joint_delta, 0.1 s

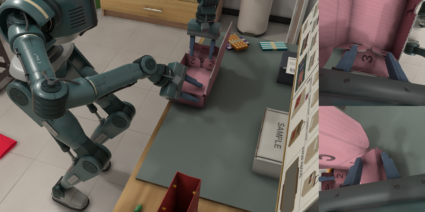R joints 81 49 -94 112 -142 41 -80, 560 -107 74, 70 41 -59, 0 -82 -57, 41. L joints 92 31 -93 85 98 -81 -37, 520 106 78, 1 -17 -99, -100 0 -1, 60. Torso joints 301. Base. Camera 755 -1030 851, -25 70 -67, 94 33 0

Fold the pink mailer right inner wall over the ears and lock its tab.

R554417452482513632456497 L494496497493501501498501 T499 B500500500
